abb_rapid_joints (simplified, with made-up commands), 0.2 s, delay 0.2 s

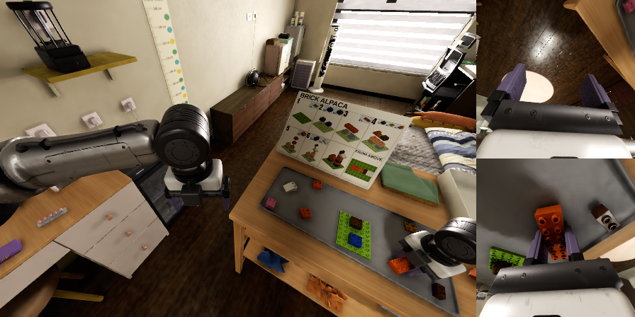R joints 106 88 -120 115 84 -77 104, 377 -492 22, 0 0 -100, -98 -22 0, 30. L joints 107 30 -86 110 108 -97 82, 442 77 252, 0 0 -100, 0 -100 0, 94. Torso joints 296. Base. Camera 242 0 571, 72 0 -69, 0 -100 0
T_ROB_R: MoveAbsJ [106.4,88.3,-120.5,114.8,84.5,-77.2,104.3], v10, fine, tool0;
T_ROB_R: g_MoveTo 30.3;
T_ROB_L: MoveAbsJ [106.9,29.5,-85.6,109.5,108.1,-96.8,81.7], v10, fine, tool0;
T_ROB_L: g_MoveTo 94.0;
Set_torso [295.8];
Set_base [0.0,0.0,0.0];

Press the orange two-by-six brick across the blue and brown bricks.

T_ROB_R: MoveAbsJ [108.6,86.2,-116.5,115.5,87.7,-82.4,98.7], v200, fine, tool0;
T_ROB_R: g_MoveTo 18.3;
T_ROB_L: MoveAbsJ [106.9,29.5,-85.7,109.4,108.1,-96.9,81.5], v10, fine, tool0;
